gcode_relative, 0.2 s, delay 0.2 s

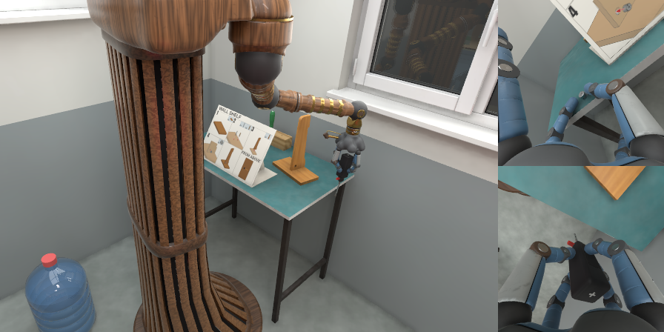R 716 -64 151, 0 0 -100, 99 -10 0, 34, tips 0 -28 177, 30 -8 178, 13 26 176, -22 9 175. L 234 667 12, 97 19 -17, 20 -98 0, 24, tips 0 22 179, 146 0 158, 0 -22 178, -146 0 158. Base. Camera -438 -1005 964, 48 72 -50, 85 -53 5

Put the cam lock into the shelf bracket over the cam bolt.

T1 G91 G1 X0.0 Y0.0 Z0.0 A0.0 B0.0 C0.0 S19.6
T2 G91 G1 X1.3 Y0.2 Z0.1 A-0.1 B0.0 C-1.0 S23.2
T2 M100 (thumb) 0.0 0.2 1.0
T2 M100 (index) -0.6 0.0 1.0
T2 M100 (middle) 0.0 -0.5 1.1
